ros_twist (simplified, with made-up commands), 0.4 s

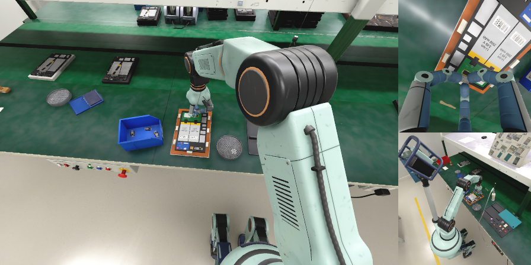R 517 260 59, 0 0 -100, -3 100 0, 13, tips 0 -14 132, 12 7 133, -12 8 133. Base. Head 5 58. Camera 50 216 636, 53 5 -85, 9 -100 0

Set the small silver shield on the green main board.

twist: {linear: {x: 0.016, y: 0.017, z: -0.064}, angular: {x: 0.00, y: 0.00, z: 0.00}}
gripper: {position: 0.000}
thumb: {thumb_x: 0.000, thumb_y: -0.003, thumb_z: 0.001}
index: {index_x: 0.000, index_y: 0.000, index_z: 0.000}
middle: {middle_x: -0.002, middle_y: 0.001, middle_z: 0.004}
cmd_vel: {linear: {x: 0.000, y: 0.000}, angular: {z: 0.000}}
head: {pan: 0.00, tilt: 0.00}
